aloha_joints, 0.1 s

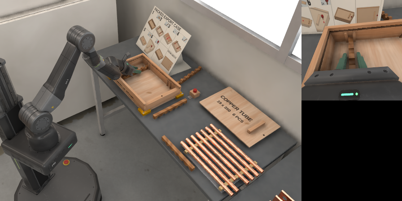R joints -74 54 88 -149 19 -23, 232 689 30, 38 73 -57, 89 -46 0, 31. Torso joints 428. Base. Camera 960 -596 1225, -31 64 -70, 89 46 3
[-1.298, 0.941, 1.532, -2.606, 0.330, -0.396, 0.28, 0.428, 0.000, 0.000, 0.000]

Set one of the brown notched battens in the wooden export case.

[-1.299, 0.934, 1.534, -2.597, 0.326, -0.405, 0.28, 0.428, 0.000, 0.000, 0.000]
